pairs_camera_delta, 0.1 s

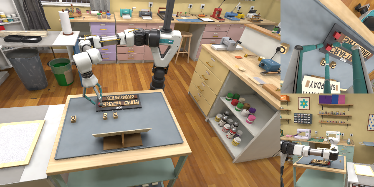R -266 55 965, 10 75 65, 97 -21 9, 40, tips 0 -23 199, 26 15 200, -23 13 199. Base. Camera 721, 6 -77 -63

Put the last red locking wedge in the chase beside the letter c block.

position x=+11 y=-24 z=-14 rotation rx=+0.3 ry=+0.0 rz=+0.8 grip=+31 thumb thumb_x=+0 thumb_y=-18 thumb_z=+0 index index_x=+15 index_y=+9 index_z=+0 middle middle_x=-16 middle_y=+9 middle_z=+0 | base forward=+0 left=+0 turn_left=+0.0
